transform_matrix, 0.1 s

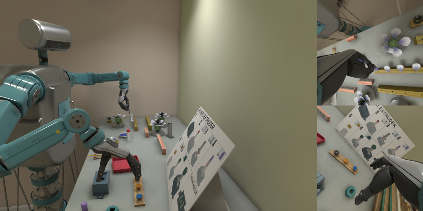R 381 -420 992, 0 0 -100, 100 0 0, 96, tips 15 -12 123, 21 106 124, 4 106 125. L 442 388 1023, 58 18 -79, 64 51 58, 0, tips 22 -58 117, 21 -68 125, 5 -35 77. Base. Camera 408 -1007 1356, 17 96 -22, 99 -17 1
right matrix: -0.001 1.000 0.000 0.381 1.000 0.001 -0.001 -0.420 -0.001 0.000 -1.000 0.992; gripper: 0.096; thumb: 0.015 -0.012 0.123; index: 0.021 0.106 0.124; middle: 0.004 0.106 0.125
left matrix: -0.508 0.637 0.579 0.442 0.843 0.505 0.183 0.388 -0.176 0.582 -0.794 1.023; gripper: 0.000; thumb: 0.022 -0.058 0.117; index: 0.021 -0.068 0.125; middle: 0.005 -0.035 0.077
base: 0.000 0.000 0.000

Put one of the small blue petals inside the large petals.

left matrix: -0.798 0.392 0.459 0.428 0.576 0.721 0.386 0.405 -0.180 0.572 -0.800 1.022; thumb: 0.021 -0.061 0.115; index: 0.021 -0.064 0.124; middle: 0.005 -0.034 0.077
